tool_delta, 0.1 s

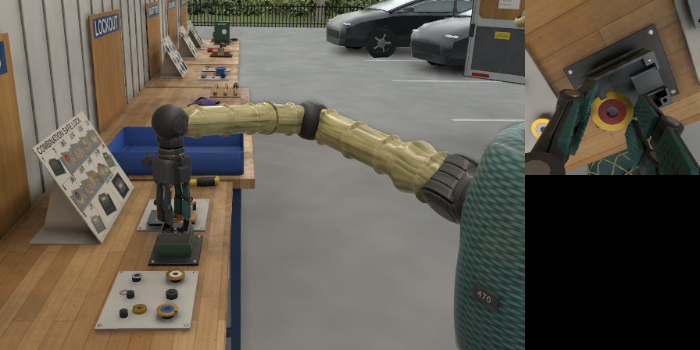R -213 543 1251, 0 100 0, 65 0 76, 42. Base. Camera 660, 1 33 94, 100 -2 0

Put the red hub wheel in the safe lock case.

R503502509500501504494 B500500500
